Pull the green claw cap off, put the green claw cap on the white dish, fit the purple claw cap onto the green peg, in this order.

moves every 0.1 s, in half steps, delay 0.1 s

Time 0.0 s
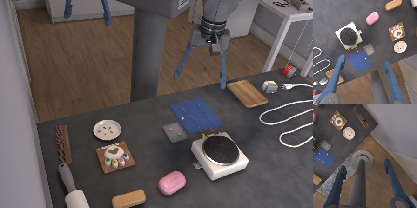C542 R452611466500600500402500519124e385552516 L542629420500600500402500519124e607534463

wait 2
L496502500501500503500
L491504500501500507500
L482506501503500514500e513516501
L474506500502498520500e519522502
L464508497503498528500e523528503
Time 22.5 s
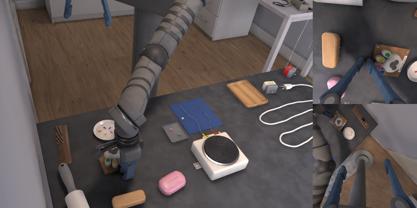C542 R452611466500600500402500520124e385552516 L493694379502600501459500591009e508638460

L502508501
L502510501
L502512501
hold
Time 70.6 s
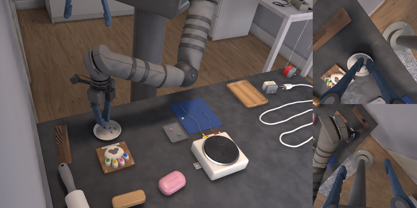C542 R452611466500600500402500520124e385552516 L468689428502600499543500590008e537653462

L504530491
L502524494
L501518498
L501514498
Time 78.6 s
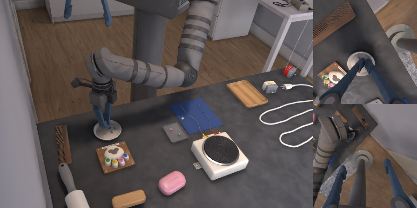C542 R452611466500600500402500520124e385552516 L469690426502600497540502592001e539653462

L548490455490552509500
L559494445489560510500
L564500438489564510500e562514514
L564502438491564511500e550518522
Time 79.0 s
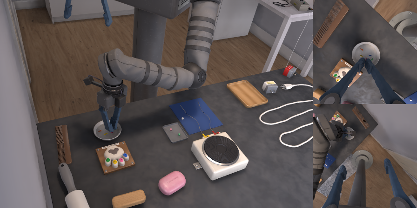C542 R452611466500600500402500520124e385552516 L478689418495600492565509575001e548655463

L560504443491562511500e535522530
L552506451493556512500e520524535
L537512464493546510500e505524535
L523516477495536507500e493522532
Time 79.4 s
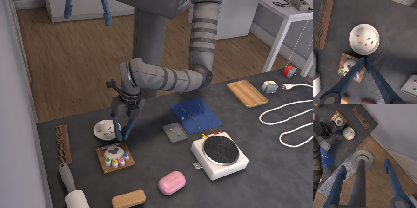C542 R452611466500600500402500520124e385552516 L486689410485599492585517550001e552658467

L511518490497522503500e485518529
L505516498e483514523
L500512500e483512519
L500508500e484510517
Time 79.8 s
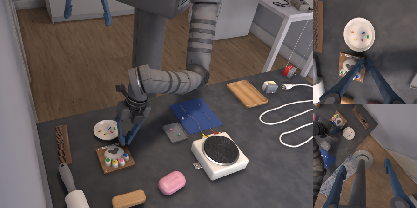C542 R452611466500600500402500520124e385552516 L488692409483598492589519541001e550660471

Le483508514
L500504500
L500502500500500500500
hold
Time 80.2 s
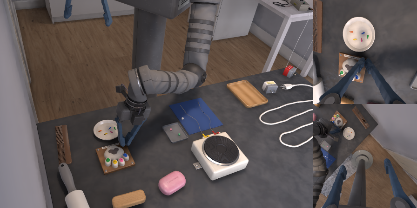C542 R452611466500600500402500520124e385552516 L488692409483598492589519541001e548661473

hold
hold
L500502500500500500504
hold
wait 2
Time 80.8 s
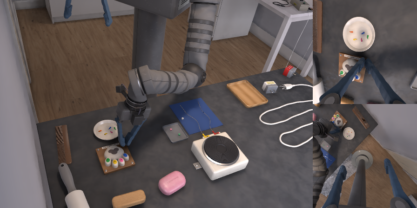C542 R452611466500600500402500520124e385552516 L488692409483598492589519541003e548661473

hold
hold
hold
L500500500496500509500e485516530
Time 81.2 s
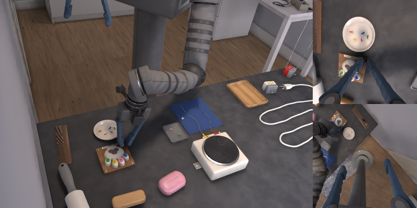C542 R452611466500600500402500520124e385552516 L488693409483598492589519541010e548661473

L500500500492500518500e472528560
L504502502489500526500e460536583
L506504502487500525500e456532586
L506504501490500518500e466522564
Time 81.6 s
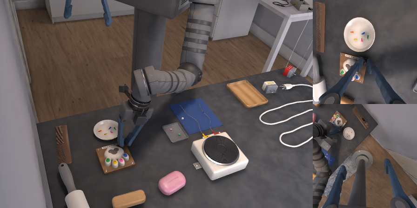C542 R452611466500600500402500520124e385552516 L488693409473596488587529540010e542666483

hold
L504500495
L502500490e483498504
L504502486e480498502
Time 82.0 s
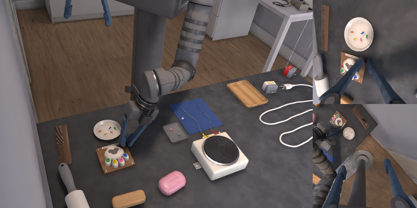C542 R452611466500600500402500520124e385552516 L488693409468593485585536539010e540667488

L504502486e475498502
L504502491
L502502494
hold
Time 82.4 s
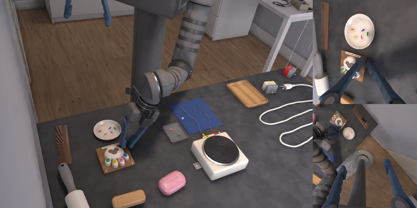C542 R452611466500600500402500520124e385552516 L489693407468593485585536539010e537667488

hold
L500500500500500500490
hold
hold
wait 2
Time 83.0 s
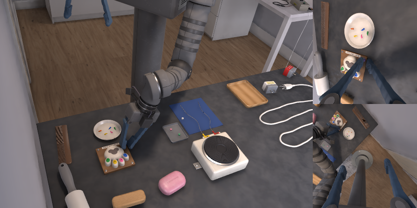C542 R452611466500600500402500520124e385552516 L489693406468594485585535539004e537667487

hold
L499502497499500502500
hold
hold
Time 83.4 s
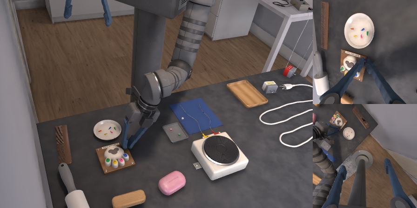C542 R452611466500600500402500520124e385552516 L489693407467593485585536539003e537667488

hold
L498500499
L498498499
L498496499
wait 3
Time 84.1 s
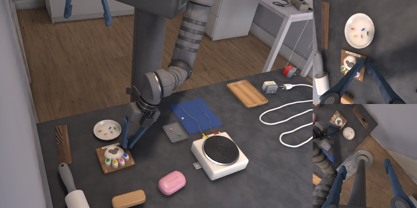C542 R452611466500600500402500520124e385552516 L489693407467593485585536539003e537667488

L500498500
hold
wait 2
L501492498492502494500
L502482496484506487500
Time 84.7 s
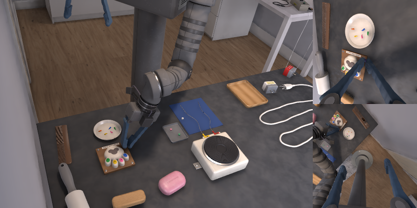C542 R452611466500600500402500520124e385552516 L489692406468593485585536539003e537667488

L501470494473510477500
L498462488463514471500
L490462478452516466500
L483466469442516462500e498508525
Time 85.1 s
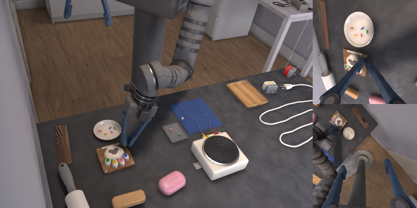C542 R452611466500600500402500520124e385552516 L489688405478593472591530529003e538667489

L474474458436516461500e493510536
L471480450433514462500e495512541
L468482449430514465500e499512548
L465484445427512468500e509514545
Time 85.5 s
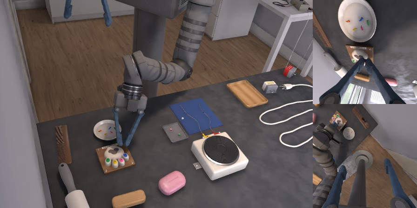C542 R452611466500600500402500520124e385552516 L485684397495580440598515512003e537669494

L464488447424510474500
L462490451424510478500
L467496460428508484500
L471500466438508488500
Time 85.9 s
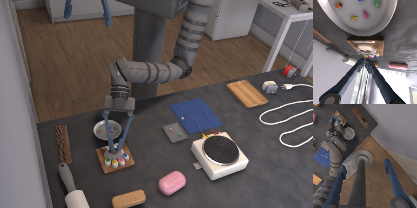C542 R452611466500600500402500520124e385552516 L481682390501554416600504504003e539671499

L478506475449508493500
L482506481461506494500
L489506491475504498500
hold
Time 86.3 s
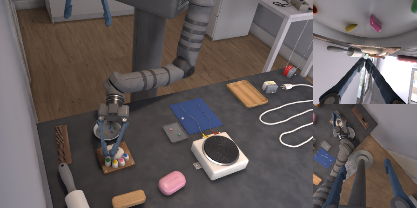C542 R452611466500600500402500520124e385552516 L477683386500529404600500500003e542671500

hold
L501500498
hold
hold
hold
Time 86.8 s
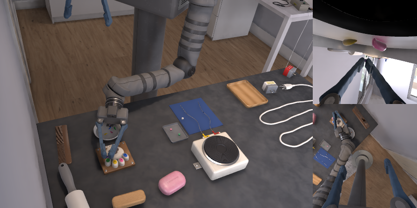C542 R452611466500600500402500520124e385552516 L477683385500526403600500500003e543671500

hold
L503500499
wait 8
L497500501
hold
hold
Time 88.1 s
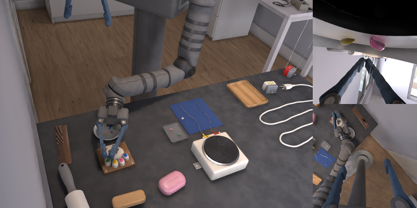C542 R452611466500600500402500520124e385552516 L477683385500526403600500500003e543671500

L500500500
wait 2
L501504498
L501508498
L501510498
L500508500
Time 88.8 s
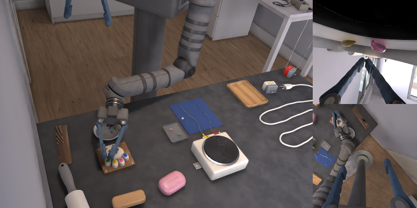C542 R452611466500600500402500520124e385552516 L477684385500526403600500500003e543671500

L500506500
L499506502
L499508502
L501508503
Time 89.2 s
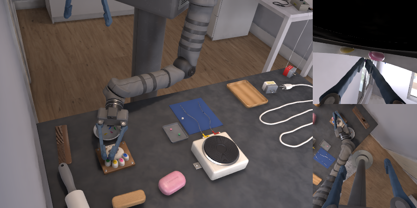C542 R452611466500600500402500520124e385552516 L477684385500525403600500500003e543671500

L500510500
hold
hold
hold
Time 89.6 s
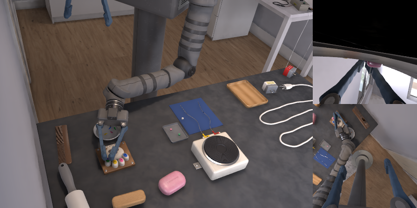C542 R452611466500600500402500520124e385552516 L477685385500525403600500500003e543671500

L500502500502500501510
L500500500502500501504
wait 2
L500498500
hold
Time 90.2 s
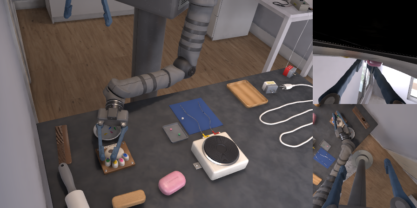C542 R452611466500600500402500520124e385552516 L477685385500526403600500500016e543671500

hold
hold
hold
hold
L501500498512500498500
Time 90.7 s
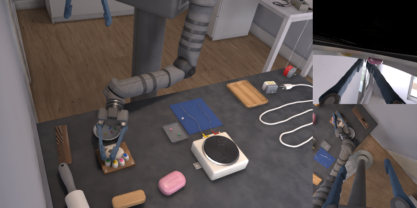C542 R452611466500600500402500520124e385552516 L477685385500526403600500500010e543671500

L501500498522500499500
L502498496530500500500
L499498497535500500500
L499498497535500500500
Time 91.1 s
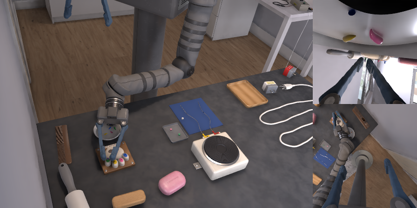C542 R452611466500600500402500520124e385552516 L477685385500539408600500500010e540671499

L498498499535500500500
hold
L498500499515500500500
hold
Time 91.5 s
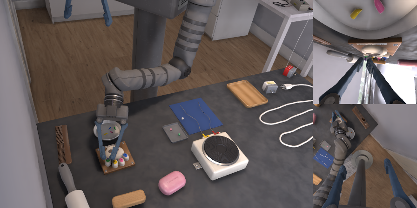C542 R452611466500600500402500520124e385552516 L477685385500552415600500500010e537669496

hold
L500500500
hold
L500500500500500500490
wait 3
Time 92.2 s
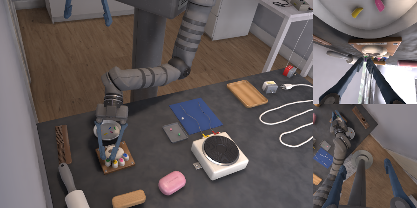C542 R452611466500600500402500520124e385552516 L477685385500553415600500500010e536669496

hold
hold
hold
hold
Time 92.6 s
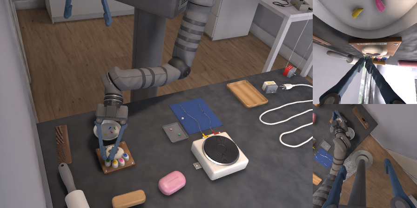C542 R452611466500600500402500520124e385552516 L477685385500553415600500500003e536669496

hold
hold
L502502501491500500500
L502504501483500499500
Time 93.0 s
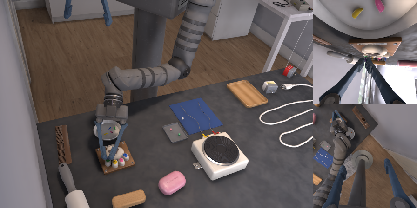C542 R452611466500600500402500520124e385552516 L477685385500553415600500500003e537669496

L501506503478500499500
L501508503476500500500
L501508503476500500500
L501508503474500500500
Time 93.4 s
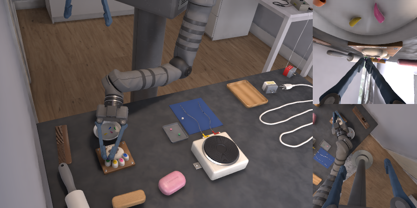C542 R452611466500600500402500520124e385552516 L477685385500543410600500500003e539670499

L502506501474500500500
L500504500476500500500
L500504500485500500500
hold
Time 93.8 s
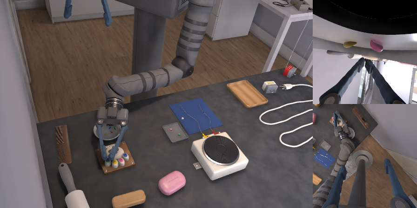C542 R452611466500600500402500520124e385552516 L477686386500530404600500500003e541671501

hold
hold
hold
L500502500
L500500500
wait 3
L500500500500500500510
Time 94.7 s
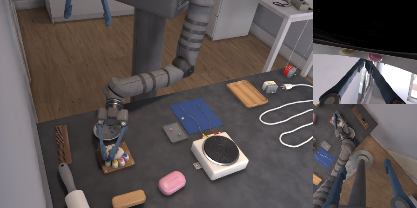C542 R452611466500600500402500520124e385552516 L477685386500528404600500500003e541671501

L500498500500500500505
hold
hold
hold
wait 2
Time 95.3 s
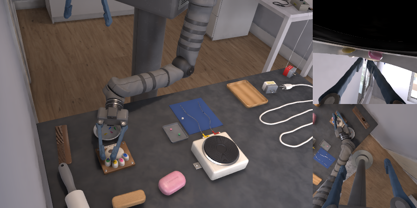C542 R452611466500600500402500520124e385552516 L477685386500528404600500500011e541671501

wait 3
L501488503
L501474507
L499456517
L500440526
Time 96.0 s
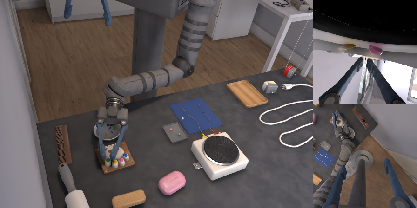C542 R452611466500600500402500520124e385552516 L477683386500528404600500500011e541671502

L501420544
L500406555498500499500
L501410557e491504535
L501426548
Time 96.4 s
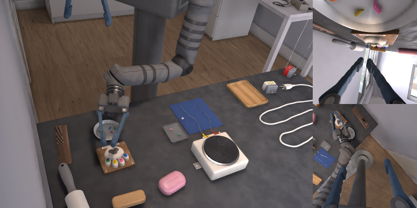C542 R452611466500600500402500520124e385552516 L477671393499528404600500499011e540672508

L502454529
L500478515
hold
hold
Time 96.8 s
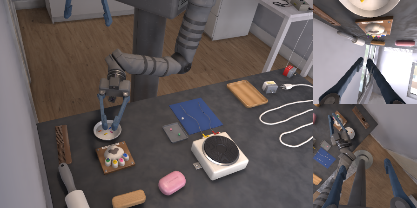C542 R452611466500600500402500520124e385552516 L477663398500528404600500500011e539672510

L500498500
hold
hold
hold
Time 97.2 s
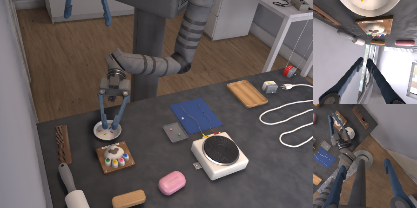C542 R452611466500600500402500520124e385552516 L477663398500527404600500500011e539672510

hold
hold
hold
hold
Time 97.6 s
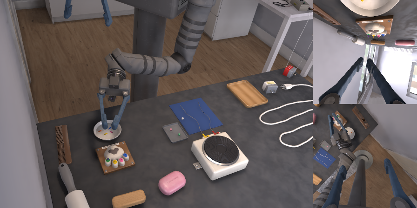C542 R452611466500600500402500520124e385552516 L477663398500527404600500500011e539672510

done
